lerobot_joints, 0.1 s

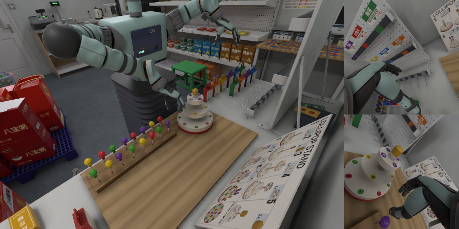R joints 97 63 -112 136 45 -61 108, 394 -125 155, 5 -4 -100, 88 48 3, 41, tips 13 13 104, 17 66 105, 3 65 105. L joints 112 74 -84 130 118 -115 146, 420 202 357, 0 0 -100, -87 -50 0, 81, tips 13 10 103, 18 -89 104, 3 -90 105. Torso joints 293. Base. Camera 838 -525 577, -60 52 -61, 69 72 -7
{"right_j1.pos": 97.4, "right_j2.pos": 62.6, "right_j3.pos": -112.0, "right_j4.pos": 135.7, "right_j5.pos": 45.4, "right_j6.pos": -61.5, "right_j7.pos": 108.2, "right_grip.pos": 50, "right_thumb_x.pos": 12.6, "right_thumb_y.pos": 12.6, "right_thumb_z.pos": 104.1, "right_index_x.pos": 17.5, "right_index_y.pos": 66.1, "right_index_z.pos": 105.5, "right_middle_x.pos": 3.2, "right_middle_y.pos": 65.4, "right_middle_z.pos": 104.7, "left_j1.pos": 111.7, "left_j2.pos": 73.9, "left_j3.pos": -84.2, "left_j4.pos": 130.3, "left_j5.pos": 117.7, "left_j6.pos": -115.1, "left_j7.pos": 146.5, "left_grip.pos": 100, "left_thumb_x.pos": 12.7, "left_thumb_y.pos": 10.3, "left_thumb_z.pos": 103.3, "left_index_x.pos": 17.8, "left_index_y.pos": -89.0, "left_index_z.pos": 104.3, "left_middle_x.pos": 3.4, "left_middle_y.pos": -89.5, "left_middle_z.pos": 105.2, "t1.pos": 293.2, "forward.pos": 0.0, "left.pos": 0.0, "turn_left.pos": 0.0}

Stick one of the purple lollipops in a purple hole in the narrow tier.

{"right_j1.pos": 91.5, "right_j2.pos": 67.7, "right_j3.pos": -114.0, "right_j4.pos": 135.3, "right_j5.pos": 34.5, "right_j6.pos": -53.2, "right_j7.pos": 98.8, "right_grip.pos": 50, "right_thumb_x.pos": 12.3, "right_thumb_y.pos": 13.0, "right_thumb_z.pos": 103.7, "right_index_x.pos": 17.5, "right_index_y.pos": 66.0, "right_index_z.pos": 105.5, "right_middle_x.pos": 3.2, "right_middle_y.pos": 65.5, "right_middle_z.pos": 104.7, "left_j1.pos": 111.3, "left_j2.pos": 73.7, "left_j3.pos": -84.4, "left_j4.pos": 130.3, "left_j5.pos": 117.2, "left_j6.pos": -114.9, "left_j7.pos": 146.6, "left_grip.pos": 100, "left_thumb_x.pos": 12.7, "left_thumb_y.pos": 10.3, "left_thumb_z.pos": 103.3, "left_index_x.pos": 17.8, "left_index_y.pos": -89.0, "left_index_z.pos": 104.3, "left_middle_x.pos": 3.4, "left_middle_y.pos": -89.5, "left_middle_z.pos": 105.2, "t1.pos": 295.6, "forward.pos": 0.0, "left.pos": 0.0, "turn_left.pos": 0.0}
